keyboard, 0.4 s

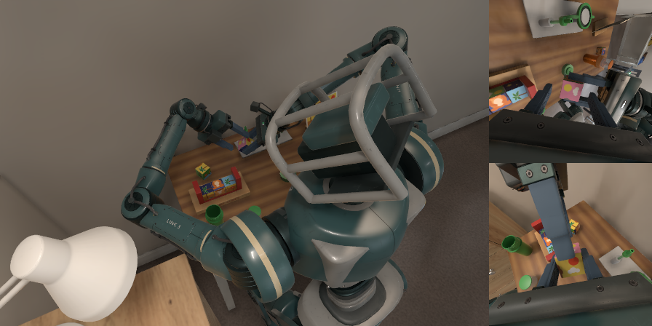R -43 797 687, -70 71 -2, -3 0 100, 39. L -70 772 687, 70 71 4, 71 -70 3, 68. Base. Camera 969, -5 79 61, 100 6 0

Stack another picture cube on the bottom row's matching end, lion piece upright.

R> x6 L> d24 f21 j1 x34
